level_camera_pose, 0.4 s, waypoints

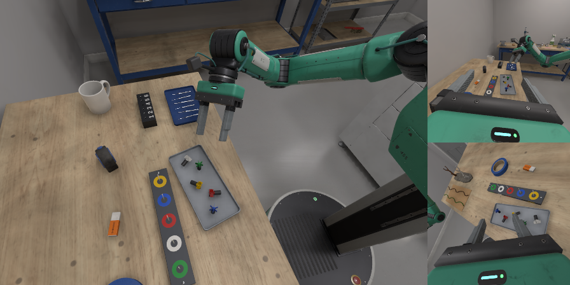R 20 425 322, -15 68 -72, -77 37 52, 61. L 116 302 -86, -49 11 87, 87 16 47, 110. Camera 625, 5 82 57, 100 -6 0
R505606330485568428423537552061 L529575229451511587587516547110

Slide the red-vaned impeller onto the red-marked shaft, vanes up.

R504617318499585447441542569048 L529575229451510587587516547110
